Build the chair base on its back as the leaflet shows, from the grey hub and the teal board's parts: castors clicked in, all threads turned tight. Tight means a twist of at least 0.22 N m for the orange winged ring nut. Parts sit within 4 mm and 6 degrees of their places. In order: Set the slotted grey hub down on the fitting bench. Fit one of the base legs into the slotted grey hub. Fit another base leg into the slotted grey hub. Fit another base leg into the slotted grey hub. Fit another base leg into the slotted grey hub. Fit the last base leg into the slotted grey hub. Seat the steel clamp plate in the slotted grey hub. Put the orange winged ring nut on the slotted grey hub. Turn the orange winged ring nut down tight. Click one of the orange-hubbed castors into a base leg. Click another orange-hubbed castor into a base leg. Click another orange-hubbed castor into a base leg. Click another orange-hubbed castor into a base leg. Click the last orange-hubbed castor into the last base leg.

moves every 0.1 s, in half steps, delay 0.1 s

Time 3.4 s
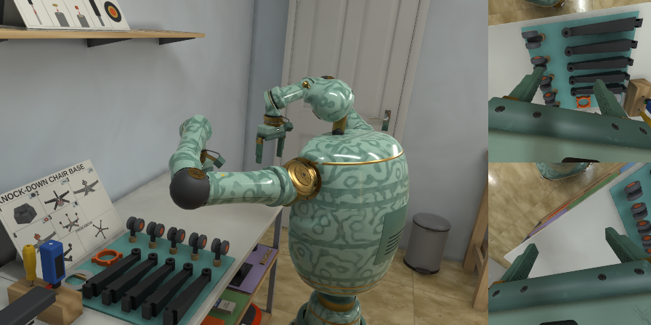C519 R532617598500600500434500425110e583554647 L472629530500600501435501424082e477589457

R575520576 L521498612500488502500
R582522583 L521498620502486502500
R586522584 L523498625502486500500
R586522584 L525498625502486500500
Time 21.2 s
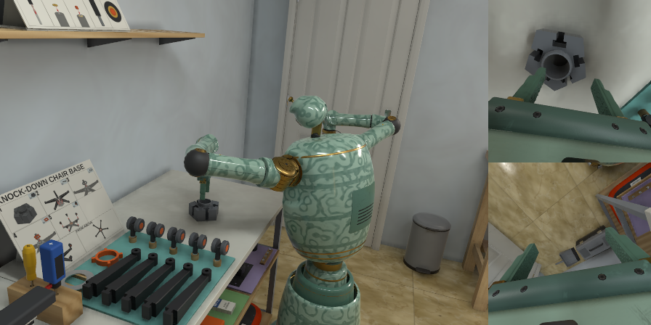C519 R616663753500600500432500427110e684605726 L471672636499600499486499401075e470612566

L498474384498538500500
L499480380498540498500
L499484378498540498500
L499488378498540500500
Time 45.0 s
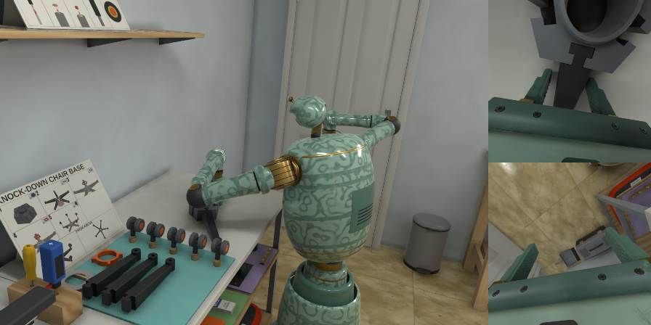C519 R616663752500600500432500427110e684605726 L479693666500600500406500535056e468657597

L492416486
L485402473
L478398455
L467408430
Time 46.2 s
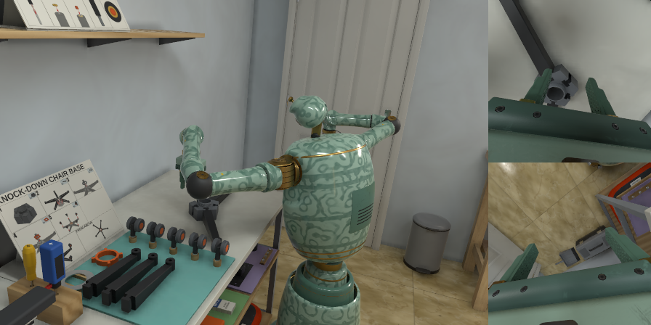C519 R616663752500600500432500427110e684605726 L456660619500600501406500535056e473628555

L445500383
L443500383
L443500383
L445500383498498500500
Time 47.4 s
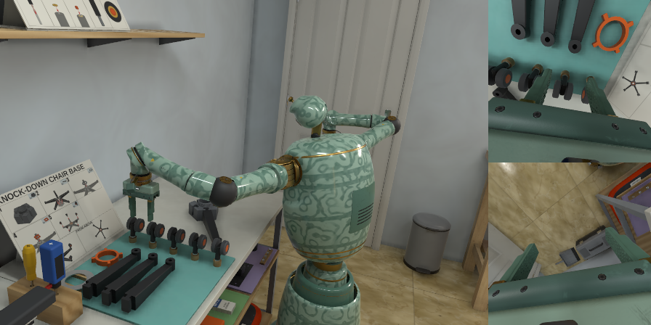C519 R616662752500600500432500427110e684605726 L425661553500600501406500534056e492623533

hold
hold
L500500500
hold
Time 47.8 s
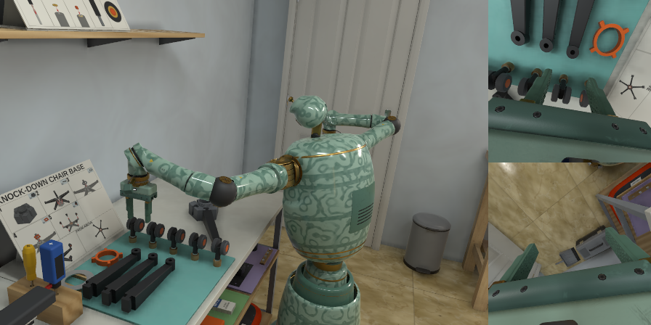C519 R616662752500600500432500427110e684605726 L424660551500600500406500534056e492623533

B498504500
B495511500
B492520500
B489527499
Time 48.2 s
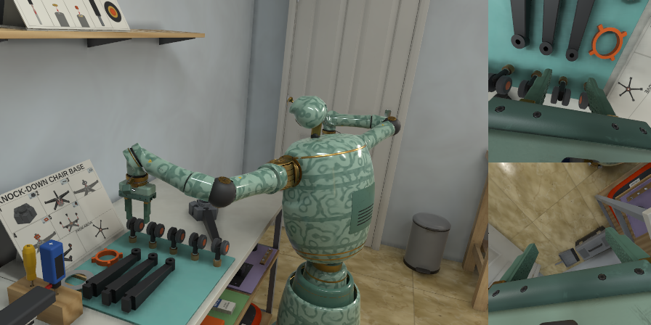C519 R615663749500600500432500427110e684605724 L423660549500600500406500534056e491623531

B486533499
B484538499
B483541499
B482543499
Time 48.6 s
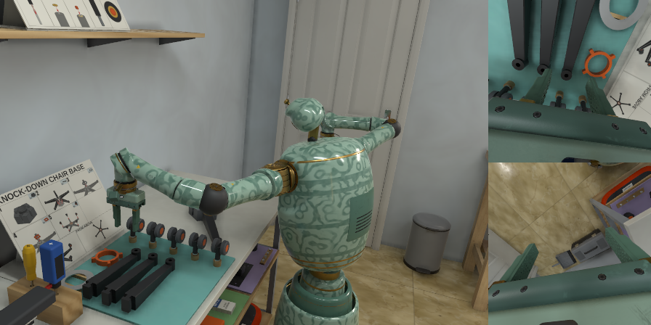C519 R610663734500600500432500427110e679605710 L417660534500600500406500534056e486623518

B482544499
B483542499
B484539500
B486534500
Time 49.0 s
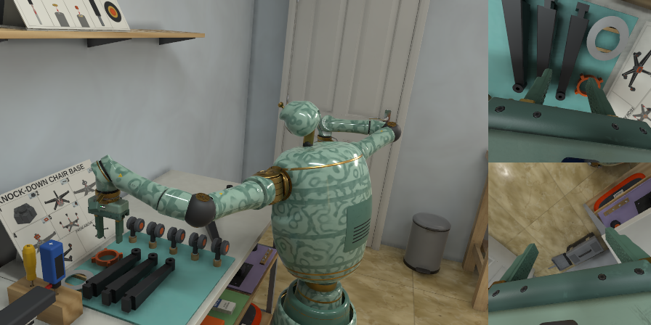C519 R603662716500600500431500427110e672605691 L410661516500600500406500534056e478623500

B488528499
B491521499
B495513500
hold
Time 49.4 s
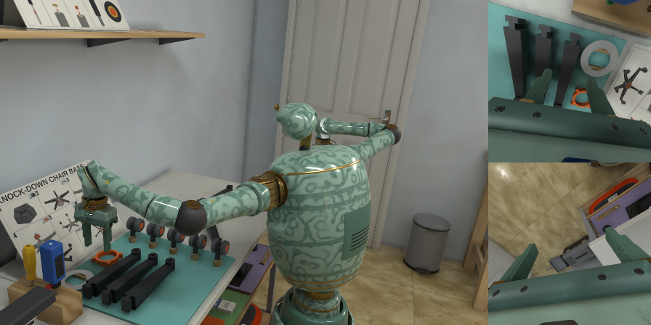C519 R599662704500600500431500427110e667605679 L405661505500600500406500534056e474623487

hold
hold
hold
hold
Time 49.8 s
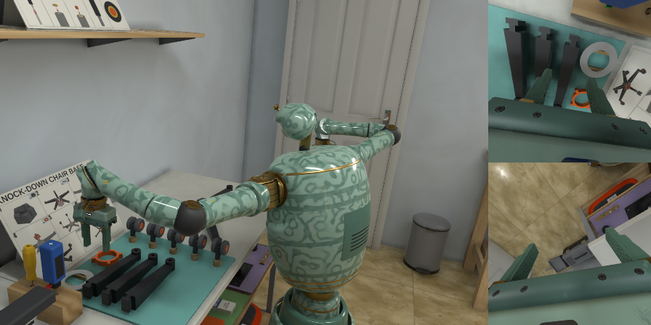C519 R599663704500600500431500427110e667605678 L405660505500600500406500534056e473623486

hold
hold
hold
L500520498
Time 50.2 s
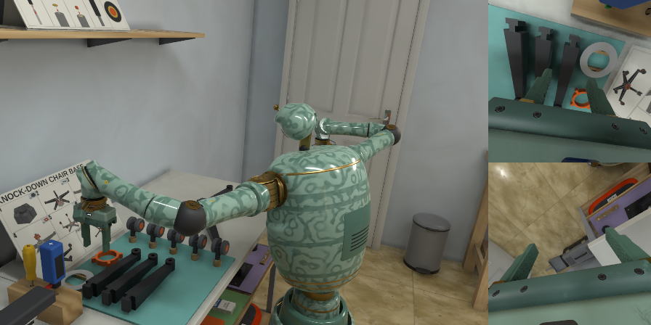C519 R599663704500600500431500427110e667605678 L405660505500600500406500534056e473623486

L500542498
L502556498
L503558496
L502552498
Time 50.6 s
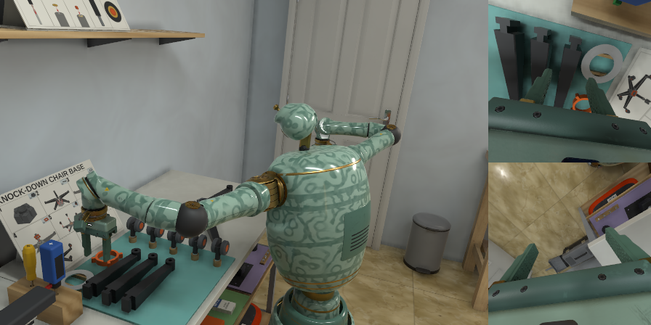C519 R599662704500600500431500427110e667605678 L405670504500600500406500534056e474623485

L500540498
L500520500
hold
hold
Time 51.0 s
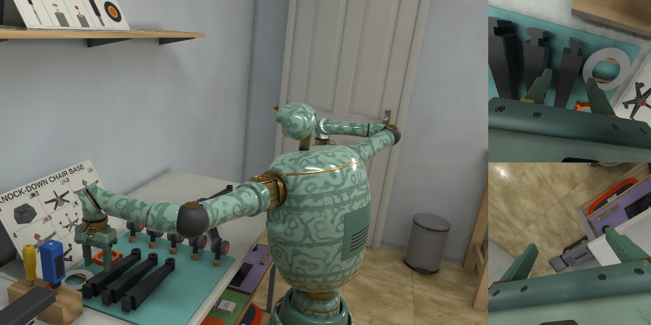C519 R599662704500600500431500427110e667605678 L405677504500600500406500534056e475624485

hold
L504518503
L505536505
L503548505
L502552500
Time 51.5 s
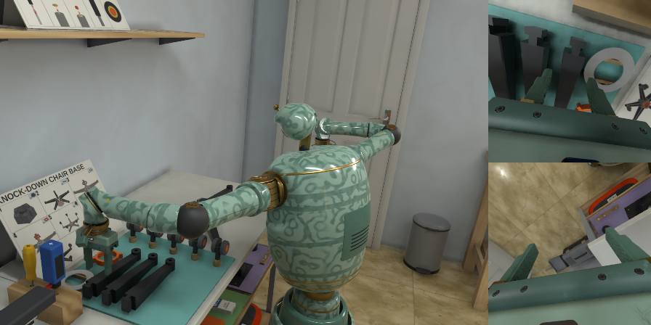C519 R599662704500600500431500427110e667605678 L406681505500600500406500534056e475624484

L502546500
L500536500
L500520500
hold
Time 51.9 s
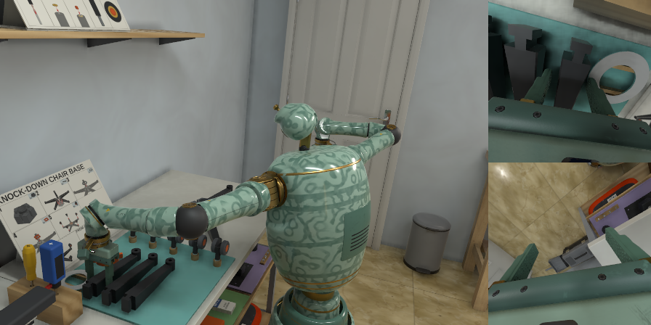C519 R599662704500600500431500427110e667605678 L406691505500600500406500534056e474624485

hold
hold
L500500500500500498460
L500500500500500498460
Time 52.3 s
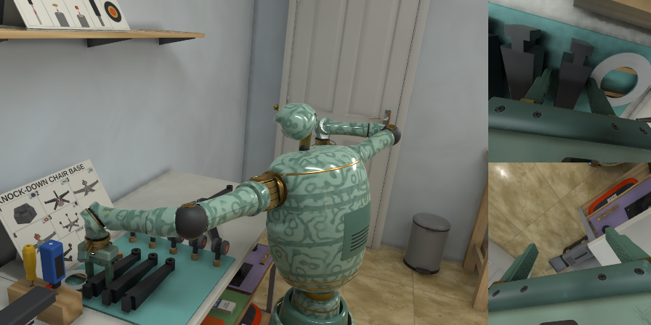C519 R599662704500600500431500427110e667605678 L406691505500600500406500534054e474624485

L502500500500500500461
hold
L502488500
L500468500
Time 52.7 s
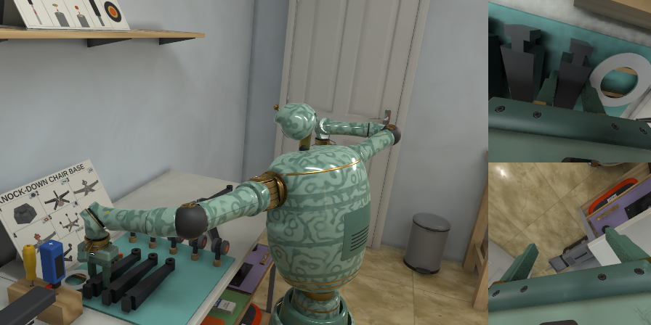C519 R599662704500600500431500427110e667605678 L406691505500600500406500534036e474624485

L504444503
L509424506502502500500e507498493
L524414515502506500500
L541412528500510498500
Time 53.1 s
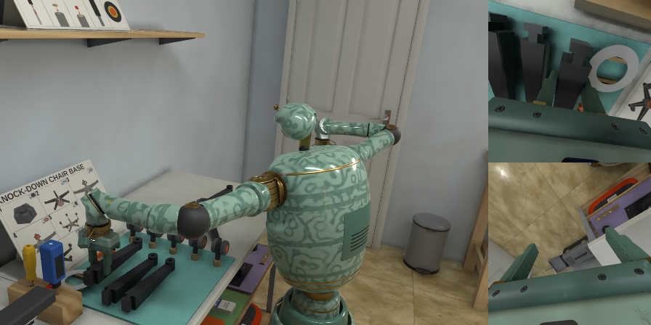C519 R599663704500600500431500427110e667605678 L407679506500600500407500536036e476624484

L558418546500514498500
L569430564500520498500
L574448580502524498500e514488492
L574468592502526498500e502496498
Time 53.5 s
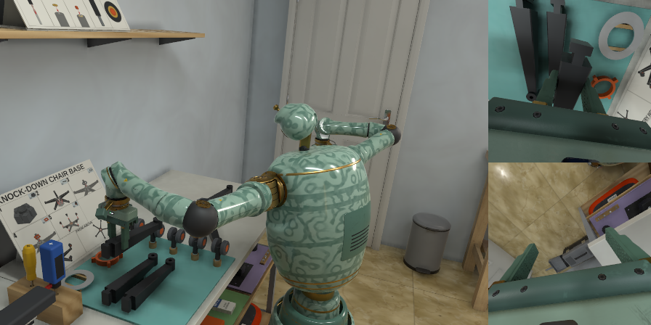C519 R599662704500600500431500427110e667605678 L420663517499600499412500547036e481620481

L573482598502526498500e491498506
L570490603501526496500e477502514
L569496605501528496500e462508525
L567498607502528498500e452514536
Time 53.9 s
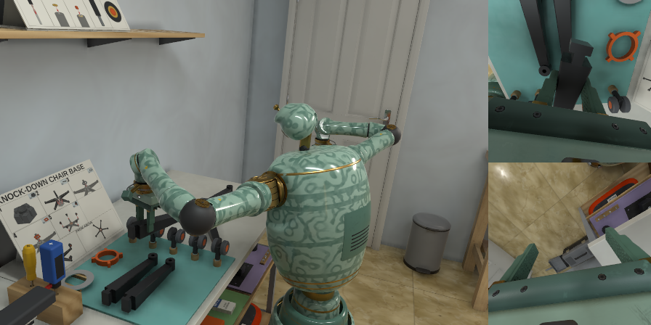C519 R599663704500600500431500427110e667605678 L435659538499600499422500563036e479620482

L567498607502528498500
L569500605503528496500
L569500607503528496500
L569498607502528498500
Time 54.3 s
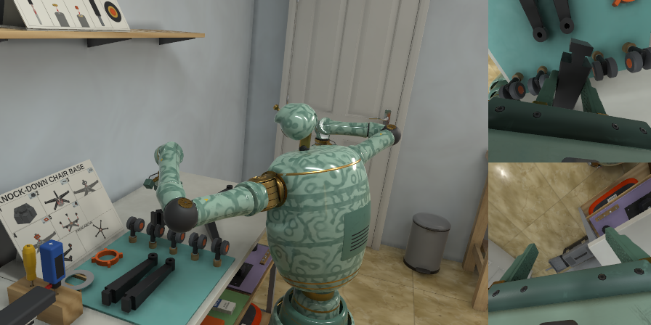C519 R599662704500600500431500427110e667605678 L449660560500600499437500577036e467624491

L569498607502528498500e427532604
L569498607500528498500e435506612
L569498605500528498500e447484616
L567496605502526498500e458480620
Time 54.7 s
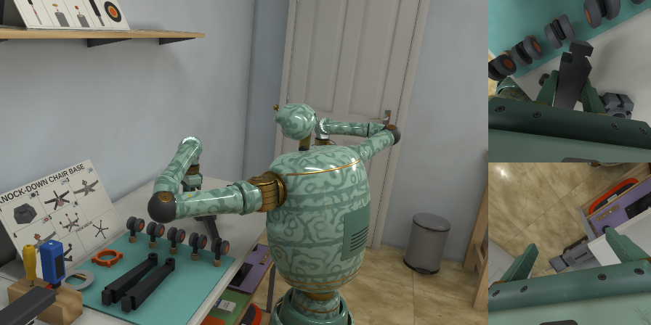C519 R599662704500600500431500427110e667605678 L463659583499600499454501589036e452629513

L568498603502528498500e470480624
L567498605502528498500e481480629
L569500605502528498500
L567504605502528498500
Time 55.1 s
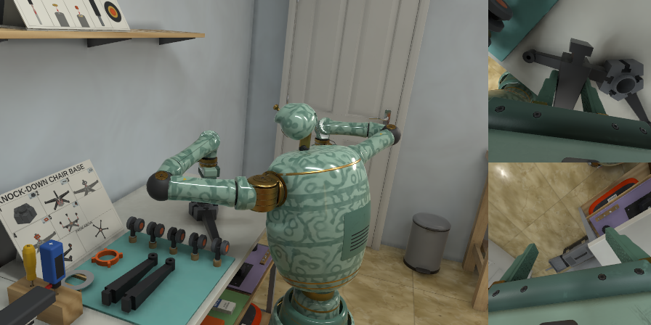C519 R599662704500600500431500427110e667605678 L477659605499600499473501596036e445625540

L563510606502526498500
L557520607502526498500
L547534603502524498500e532544610
L535550594502522498500
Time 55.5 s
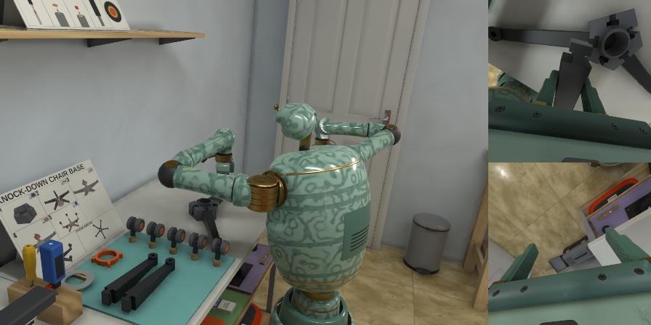C519 R599663704500600500431500427110e667605678 L489663628499600499492501600036e448625568

L522556578502518498500
L513554558502514498500
L509548538502508498500
L504542519500504498500
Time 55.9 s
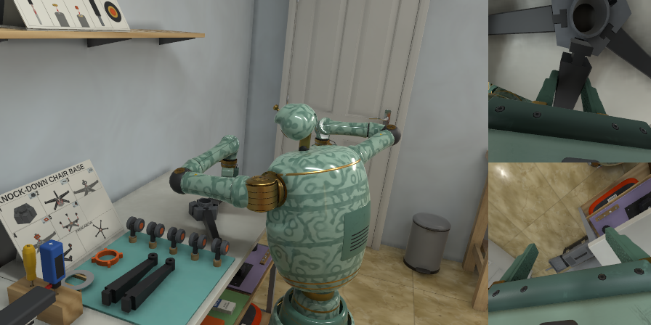C519 R599662704500600500431500427110e667605678 L493674643500600500504500600036e454637584

L501530506
L500514502
hold
hold
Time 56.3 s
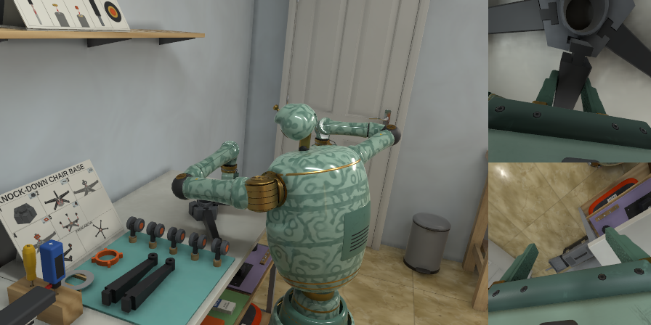C519 R599662704500600500431500427110e667605678 L494680645500600500505500600036e456643585

L500498498
L501500496
L502502492
L502504492500500500500
hold
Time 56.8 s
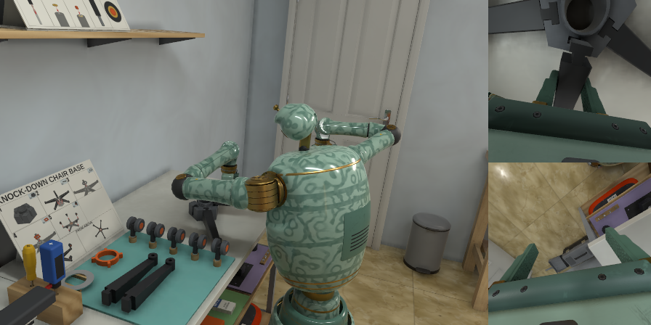C519 R599663704500600500431500427110e667605678 L494680644500600500505500600036e456643585

hold
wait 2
L502500498
L502502498500500500500
L502506498e504514499
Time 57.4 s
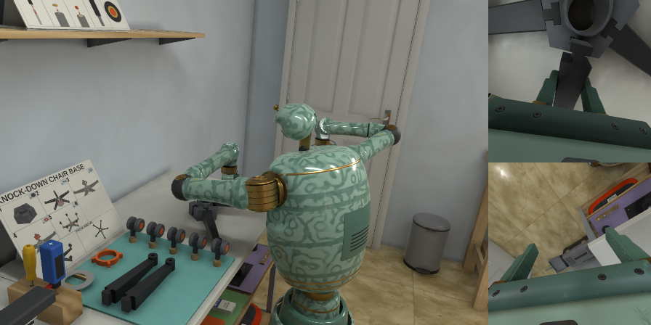C519 R599663704500600500431500427110e667605678 L494681644500600500505500600036e456644585

L500508498
L500510498
L502510498
L502510500
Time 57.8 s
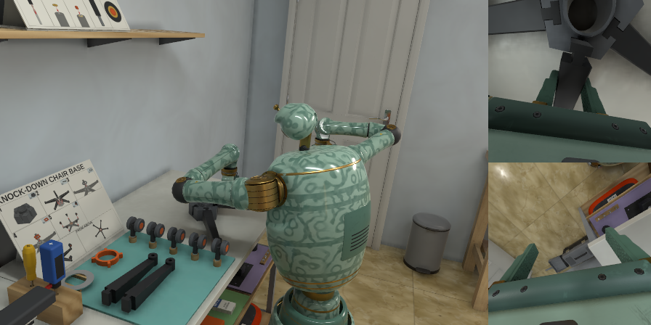C519 R599663704500600500431500427110e667605678 L494683643499600500505500600036e457646584

hold
L500500498
hold
hold
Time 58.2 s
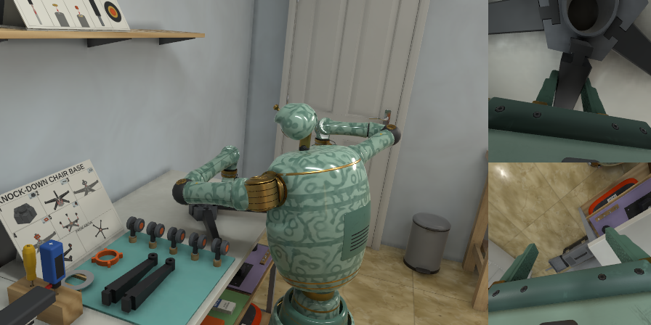C519 R599663704500600500431500427110e667605678 L494684644499600500505500600036e457648584

L502514500
L502528500
L500532498
L500528498
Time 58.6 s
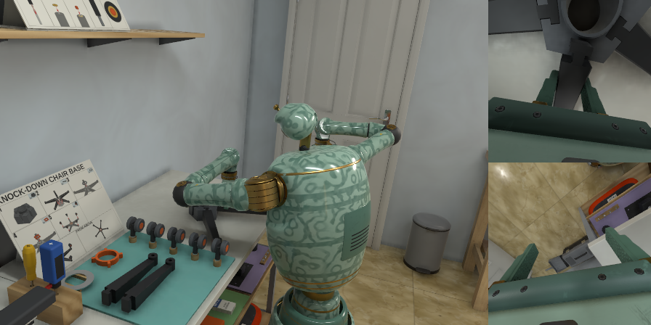C519 R599663704500600500431500427110e667605678 L494688644499600499505501600036e458650584

L502524498
L502518498
L500508498
hold
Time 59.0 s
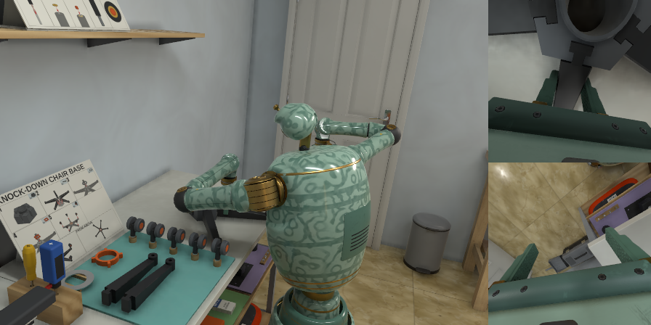C519 R599663704500600500431500427110e667605678 L494693644499600500505500600036e459655583

hold
L502500500500500500520
hold
hold
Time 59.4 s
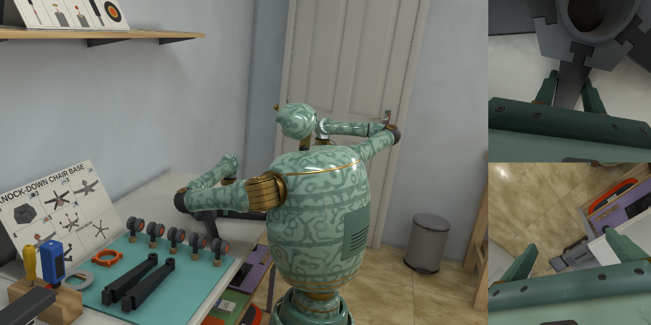C519 R599663704500600500431500427110e667605678 L494694644500600500505500600054e459655583

hold
L500496498
L500476498
L498456498
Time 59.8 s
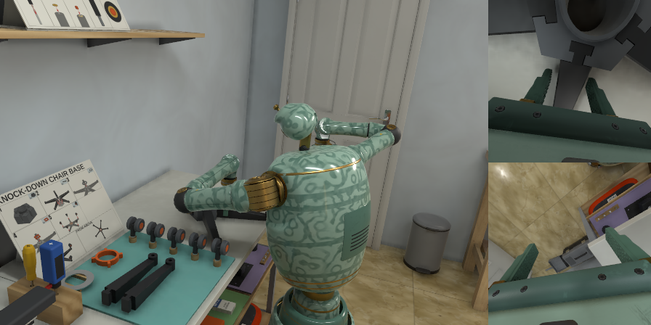C519 R599663704500600500431500427110e667605678 L494693643500600500505500600056e459655583

L491438486500496500500e480452496
L484430466500492500500e472444478
L471432441500486500500e462438452
L460438423500480500500e457440426
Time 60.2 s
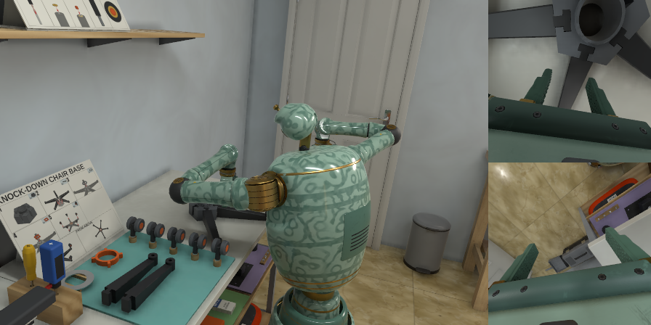C519 R599663704500600500431500427110e667605678 L492680639499600500501500600056e455645581

L453444407500476500500e459446406
L448450398498474500500e464450393
L447454396498474500500
L447456394498474500500
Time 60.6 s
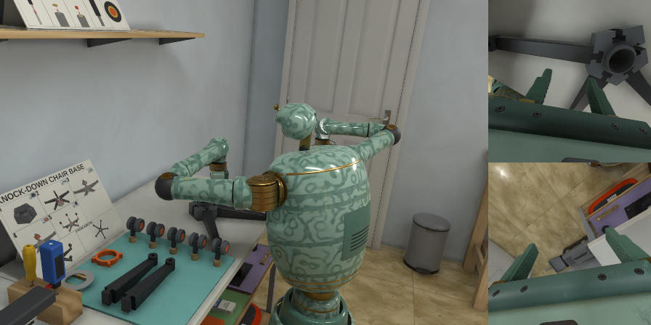C519 R599663704500600500431500427110e667605678 L481669619499600501483499599056e446634562

L446462392498474500500
L446470390498472500500
L444478389498472500500
L444484387498472500500
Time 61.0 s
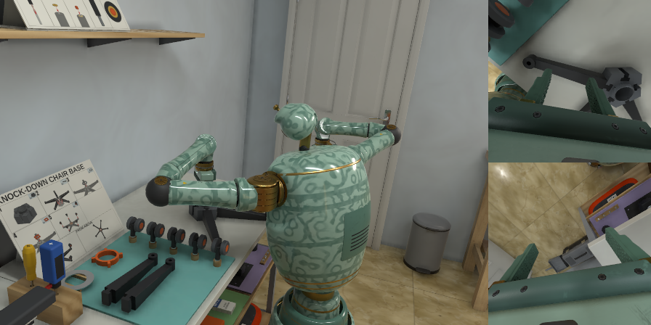C519 R599663704500600500431500427110e667605678 L470661596499600501464499593056e445626534

L443490387498472500500
L443496387498472500500
L443500385496472499500
L443500385496472499500
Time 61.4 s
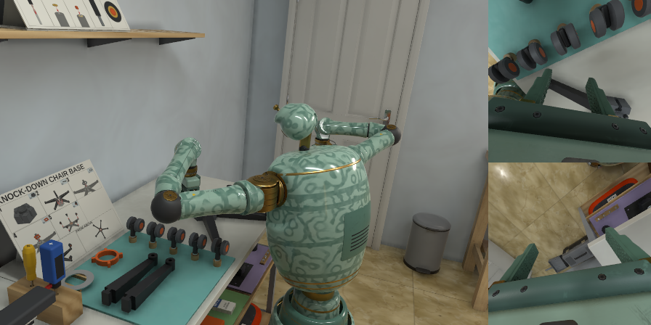C519 R599663704500600500431500427110e667605678 L458660573500600501446499584056e456625506

L443502385498472502500
L445506385498472502500
L445512385498472502500
L443518387498472502500
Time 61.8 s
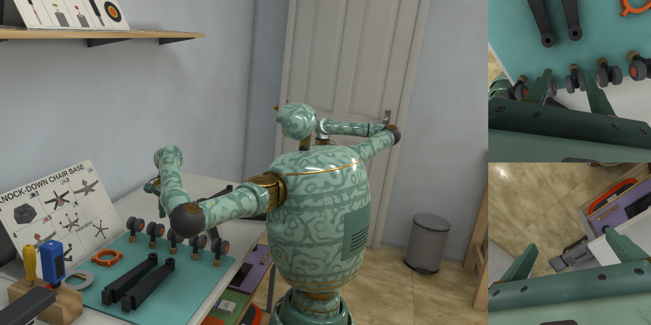C519 R599662704500600500431500427110e667605678 L446660549500600500430500571056e472625487

L444522387498472500500e559506460
L444526387498472500500e549514469
L444532387498472502500e539512477
L448536390498474502500e532514484
